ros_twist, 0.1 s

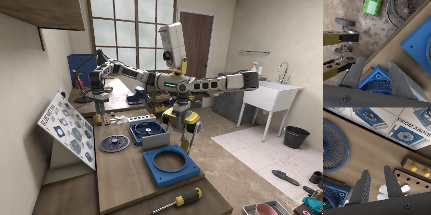R 514 -231 148, 0 0 -100, 11 -99 0, 26. L 315 195 132, 0 0 -100, 100 -1 0, 45. Base. Camera 990 535 514, -77 -53 -36, -58 81 3

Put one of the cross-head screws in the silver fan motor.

right_twist: {linear: {x: -0.140, y: -0.108, z: -0.034}, angular: {x: 0.00, y: 0.00, z: 0.00}}
right_gripper: {position: 0.023}
left_twist: {linear: {x: 0.130, y: 0.112, z: 0.026}, angular: {x: 0.00, y: 0.00, z: 0.00}}
left_gripper: {position: 0.045}
cmd_vel: {linear: {x: 0.000, y: 0.000}, angular: {z: 0.00}}
